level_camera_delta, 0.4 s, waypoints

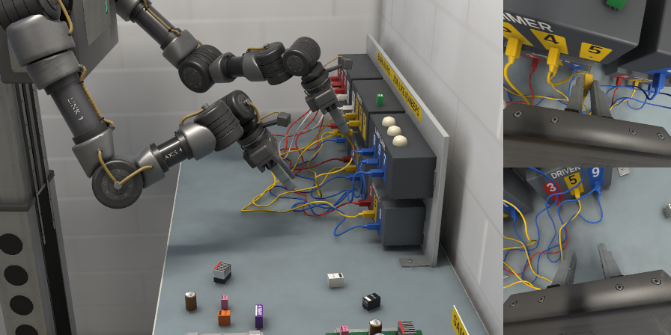R 72 675 1439, 59 80 2, 0 3 -100, 37. L 213 622 1624, 50 87 0, 2 -2 -100, 13. Base. Camera 813, -1 41 91, 100 2 0

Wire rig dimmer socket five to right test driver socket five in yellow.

R500500500 L520499501500500500487
